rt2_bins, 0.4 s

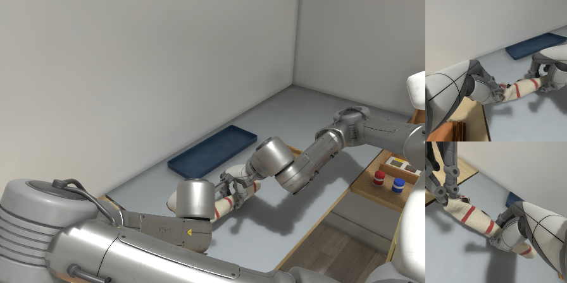R 558 -116 55, 1 7 -100, 99 -12 0, 7, tips 16 38 134, 25 61 135, 6 61 135, -11 46 60. L 571 13 96, -3 -37 -93, -100 10 0, 0, tips 17 -41 136, 26 -54 135, 7 -54 135, -11 -46 60. Base. Camera 91 482 747, 56 -63 -54, -76 -64 -5

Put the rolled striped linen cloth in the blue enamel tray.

0 128 128 128 128 128 128 255 128 128 129 128 128 128 128 128 128 128 128 128 129 129 128 128 128 128 220 125 156 134 131 107 132 129 109 132 128 130 134 128 128 128
